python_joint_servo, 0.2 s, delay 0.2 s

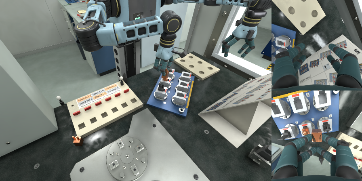R joints 81 40 -78 105 -95 98 -47, 456 -134 153, -1 0 -100, 36 -93 0, 18, tips 19 -17 130, 19 17 131, -19 5 127, -19 -6 127. L joints 93 27 -83 60 -93 98 81, 601 200 200, 0 1 -100, 66 75 1, 60, tips 19 38 131, 19 -38 131, -19 -38 131, -19 38 131. Torso joints 728. Base. Camera 819 -531 548, -59 39 -71, 57 82 -2
right.servo_j([1.418, 0.696, -1.365, 1.830, -1.654, 1.711, -0.822])
right.gripper.move(0.018)
right.move_thumb(0.019, -0.017, 0.130)
right.move_index(0.019, 0.017, 0.131)
right.move_middle(-0.019, 0.005, 0.127)
right.move_ring(-0.019, -0.006, 0.127)
left.servo_j([1.615, 0.476, -1.451, 1.040, -1.615, 1.709, 1.415])
left.gripper.move(0.060)
left.move_thumb(0.019, 0.038, 0.131)
left.move_index(0.019, -0.038, 0.131)
left.move_middle(-0.019, -0.038, 0.131)
left.move_ring(-0.019, 0.038, 0.131)
torso.move(0.728)
base.move(0.000, 0.000, 0.000)

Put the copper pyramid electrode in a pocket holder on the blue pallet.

right.servo_j([1.421, 0.231, -1.434, 1.481, -1.726, 1.655, -0.858])
right.gripper.move(0.004)
right.move_thumb(0.019, 0.004, 0.121)
right.move_index(0.019, -0.014, 0.114)
right.move_middle(-0.019, -0.012, 0.117)
right.move_ring(-0.019, 0.010, 0.117)
left.servo_j([1.615, 0.477, -1.450, 1.043, -1.615, 1.710, 1.416])
left.gripper.move(0.059)
left.move_middle(-0.019, -0.039, 0.131)
